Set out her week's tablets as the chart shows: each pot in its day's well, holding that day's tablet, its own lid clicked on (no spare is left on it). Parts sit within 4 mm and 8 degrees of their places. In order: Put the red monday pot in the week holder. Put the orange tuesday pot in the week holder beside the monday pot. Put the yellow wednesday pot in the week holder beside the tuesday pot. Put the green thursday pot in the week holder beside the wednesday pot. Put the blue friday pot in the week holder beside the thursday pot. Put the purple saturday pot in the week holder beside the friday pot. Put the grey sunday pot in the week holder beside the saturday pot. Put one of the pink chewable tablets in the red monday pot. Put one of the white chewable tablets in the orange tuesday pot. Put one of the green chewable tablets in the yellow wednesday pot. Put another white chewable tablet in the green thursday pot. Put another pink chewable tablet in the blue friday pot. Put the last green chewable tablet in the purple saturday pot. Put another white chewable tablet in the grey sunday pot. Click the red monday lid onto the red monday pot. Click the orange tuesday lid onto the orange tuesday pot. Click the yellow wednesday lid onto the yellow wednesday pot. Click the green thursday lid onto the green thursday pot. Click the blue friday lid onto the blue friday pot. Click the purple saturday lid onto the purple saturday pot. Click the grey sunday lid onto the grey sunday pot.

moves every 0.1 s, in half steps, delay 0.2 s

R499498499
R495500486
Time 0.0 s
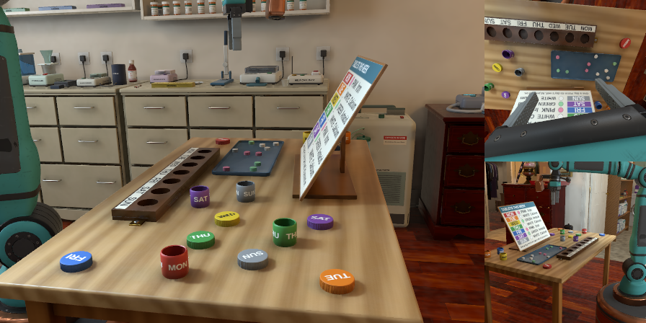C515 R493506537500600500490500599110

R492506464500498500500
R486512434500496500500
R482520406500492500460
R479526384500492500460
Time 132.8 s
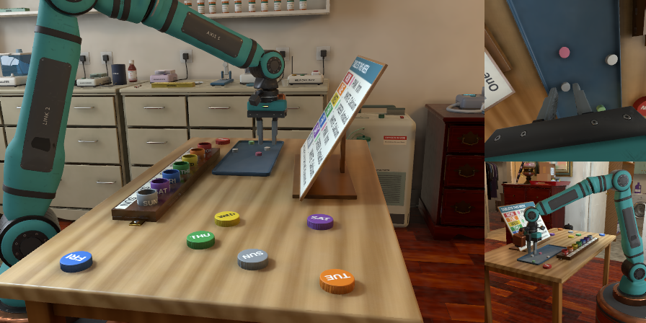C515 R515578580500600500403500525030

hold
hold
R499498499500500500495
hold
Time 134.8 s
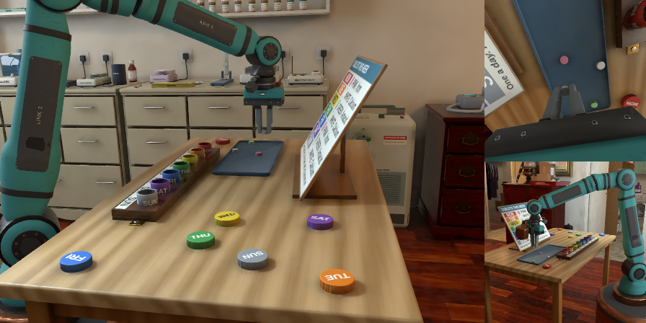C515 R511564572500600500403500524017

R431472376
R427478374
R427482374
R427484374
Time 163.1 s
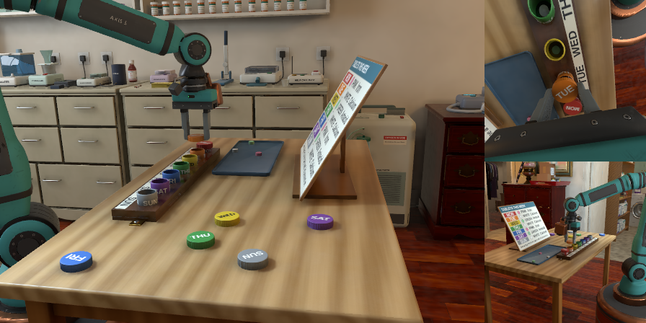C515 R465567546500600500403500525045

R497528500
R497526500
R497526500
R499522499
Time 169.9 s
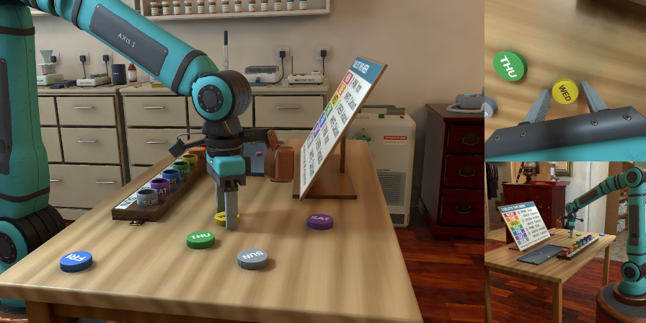C515 R488582446500600500473500596057

R499498501500500500490
R499498501500500500490
R499498501500500500490
hold
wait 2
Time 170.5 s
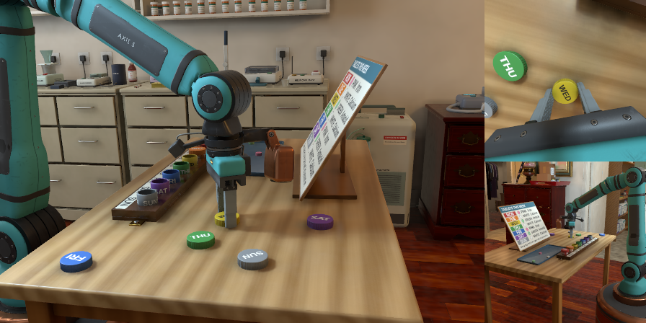C515 R488582445500600500473500596045

hold
R497476503
R496452504
R494418511500504500500
R490398522500506500500
R485396549500514500500
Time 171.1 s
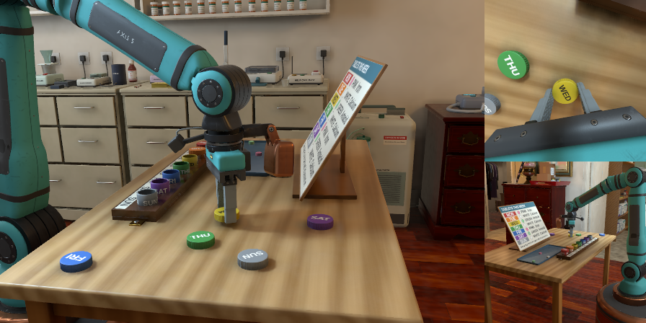C515 R488576446500600500473500596045

R476406575500522500500
R466428603500530500500
R461446621500536500500
R458462629500538500500
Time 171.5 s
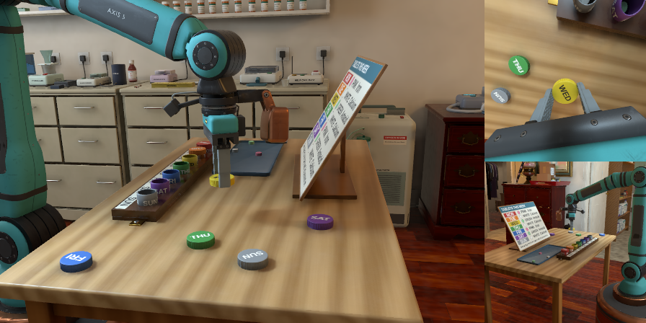C515 R485561455500600500483500598045

R459472634501540499500
R457478635501540499500
R456482636503540500500
R456488636503540500500
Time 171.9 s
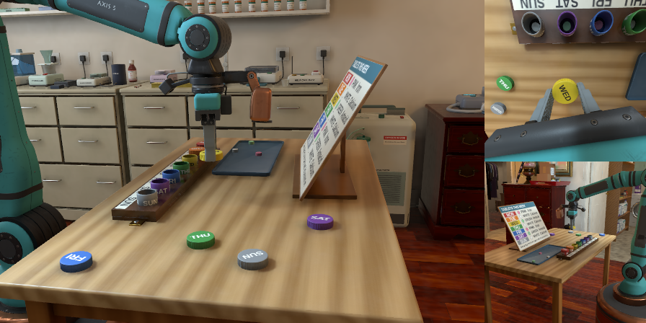C515 R480557473500600499501501600045

R456494636503542500500
R456500636503542500500
R456504636501542501500
R456508636501540501500
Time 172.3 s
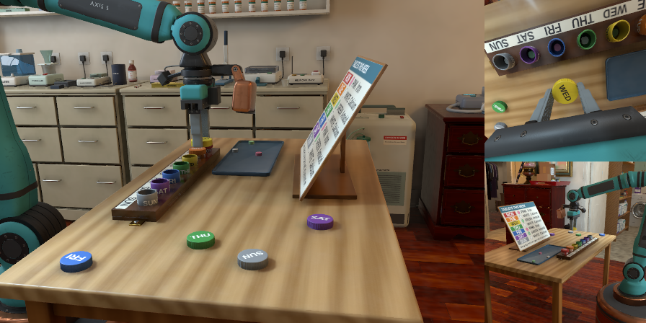C515 R472555497500600499526500597045

R456514634501540501500
R461518624501536499500
R464522610501532499500
R472526582501524499500
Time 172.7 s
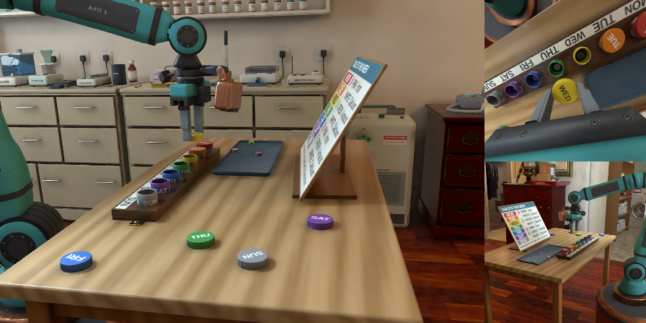C515 R465557518500600499546501589045

R482526554503516500500
R490520528
hold
R497504505
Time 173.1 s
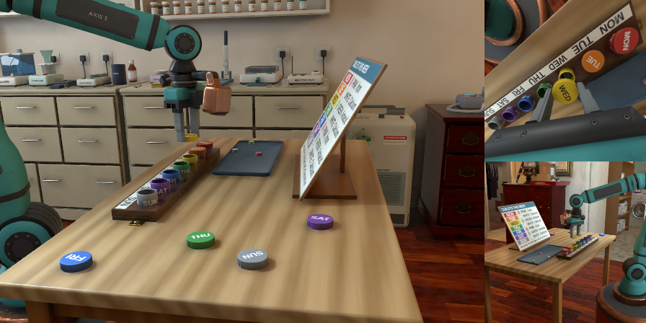C515 R462561528500600500556500583045

R499500501500502500500
hold
hold
hold
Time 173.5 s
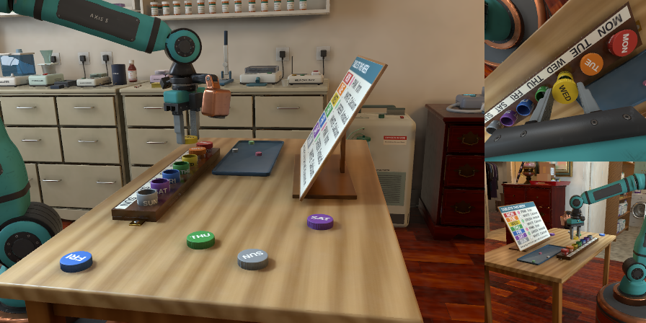C515 R462561529500600500556500583045

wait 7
R499498499
hold
hold
R499522499
R499542499
R499554499
R500546500
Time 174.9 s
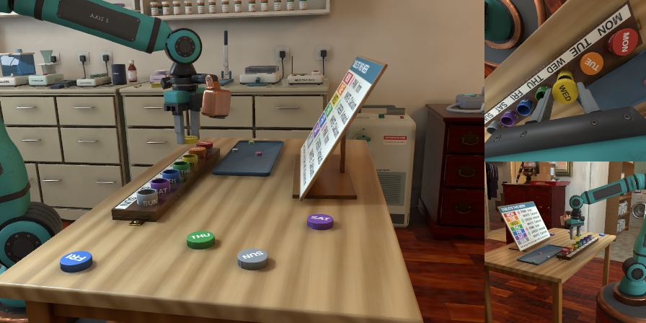C515 R462563529500600500556500583045

R497536500
R497528500
R497526500
R497526500
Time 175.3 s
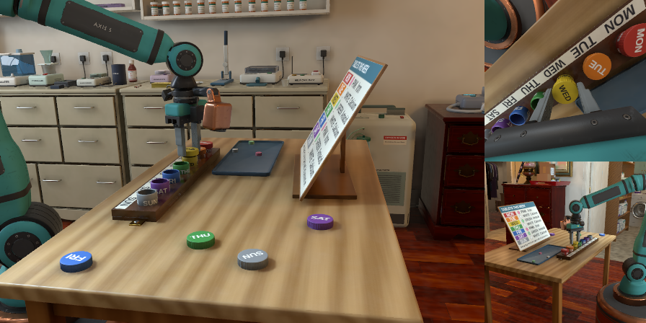C515 R462570529500600500557500583045

R500522500
R500518500
R500518500
R500516500
